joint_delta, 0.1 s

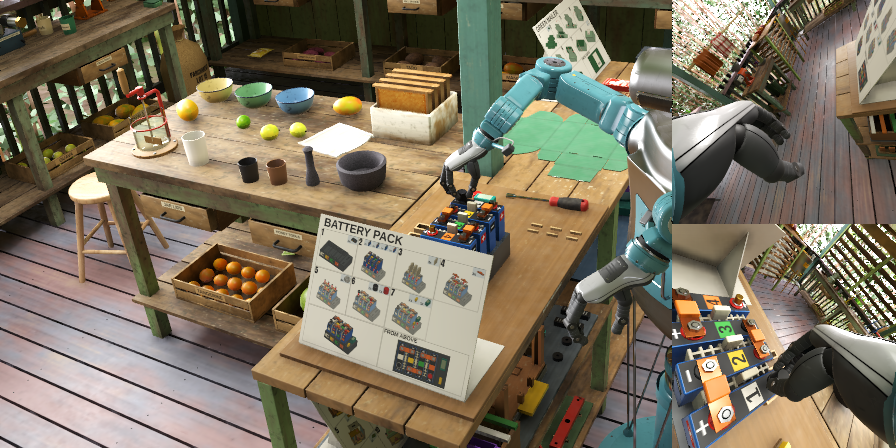R joints 122 72 -105 126 65 -76 68, 481 -318 1048, 2 0 -100, 98 -19 2, 16, tips 18 29 124, 22 57 125, 3 64 126. L joints 6 106 30 105 99 -77 24, 449 432 1195, 0 0 -100, -100 -1 0, 43, tips 15 -18 125, 21 -76 126, 5 -76 126. Torso joints 287. Base. Camera 882 1382 2036, -4 -86 -51, -98 12 -12

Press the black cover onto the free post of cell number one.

R502501501497502498497513t498492499i500513499m500508499 L500500500500500500500499t500500500i500500500 B500500500
